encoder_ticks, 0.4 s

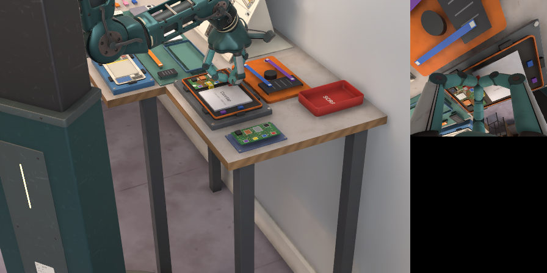R joints 29 -3 101 14 -60 158, 396 -148 33, 0 0 -100, -98 17 0, 6, tips 0 -12 136, 8 5 136, -11 6 137. Torso joints 770. Base. Camera -898 -745 836, 74 38 -56, 44 -90 -4
2377,2015,3196,2206,1360,3850,6,0,-12,136,8,5,136,-11,6,137,770,0,0,2048

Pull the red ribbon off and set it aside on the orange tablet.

2459,1951,3280,2272,1311,3742,0,0,-5,132,2,1,132,-4,0,131,770,0,0,2048
